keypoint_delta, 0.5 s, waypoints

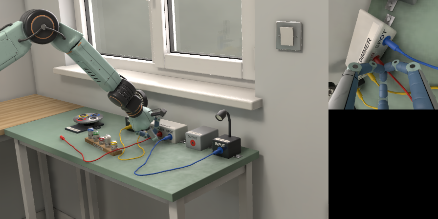R -70 576 1687, 37 79 49, -57 61 -55, 0, tips 0 -5 130, 9 5 134, -8 5 135. Base. Camera 601, -2 27 96, 100 6 0

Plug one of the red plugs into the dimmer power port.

R497501497503497502498503497t500507494i483490485m519488484 B500500500
